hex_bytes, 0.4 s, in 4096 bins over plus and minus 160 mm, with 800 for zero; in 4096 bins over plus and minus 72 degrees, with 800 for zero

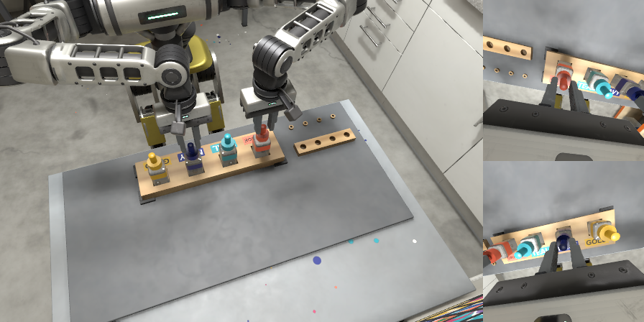R -107 620 426, 5 99 -14, -95 0 -32, 23. L 66 619 481, 0 100 -1, -95 0 -32, 23. Base. Camera 763, 2 85 53, 100 -2 0

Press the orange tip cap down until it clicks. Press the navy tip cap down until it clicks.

81C80174F802724805CA37E77FE7568037F4800CA2800800800
